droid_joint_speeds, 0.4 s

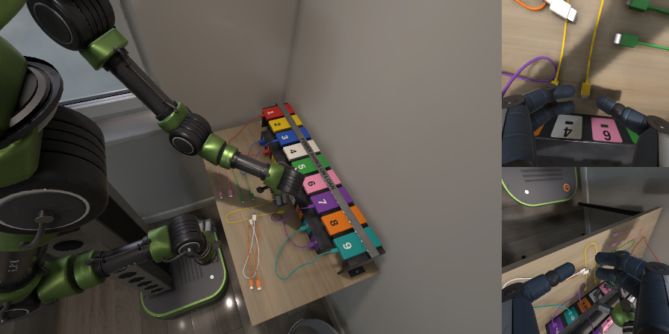R joints -3 -46 135 -8 -79 -78, 232 -158 120, 24 53 -81, 0 84 55, 25, tips 0 -22 129, 12 20 130, -12 20 131. L joints -39 30 51 -31 -107 -51, 505 -54 46, 0 1 -100, -3 100 1, 25, tips 0 22 130, 12 -21 131, -12 -20 131. Torso joints 728. Base. Camera 254 -455 910, 20 54 -82, 94 -33 1

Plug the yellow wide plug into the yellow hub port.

[0.00, 0.00, 0.00, 0.00, 0.00, 0.00, 0.80, 0.000, 0.000, 0.000, 0.000, 0.000, 0.000, 0.000, 0.000, 0.000, 0.00, 0.06, -0.27, 0.02, 0.20, 0.10, 0.80, 0.000, 0.000, 0.000, 0.000, 0.000, 0.000, 0.000, 0.000, 0.000, 0.000, 0.000, 0.000, 0.000]
